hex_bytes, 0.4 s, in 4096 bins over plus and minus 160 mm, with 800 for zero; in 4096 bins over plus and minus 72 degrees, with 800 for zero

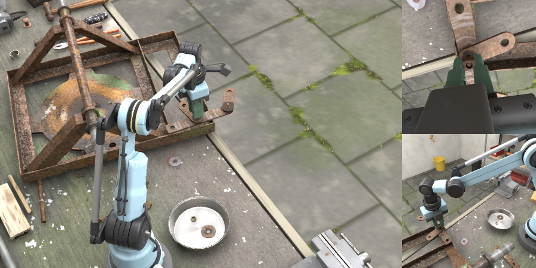R -82 1205 1103, 0 100 0, -38 0 93, 18. Camera 1299, -4 76 64, 100 6 0

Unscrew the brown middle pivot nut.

7FD8047FC8027FC481FF4
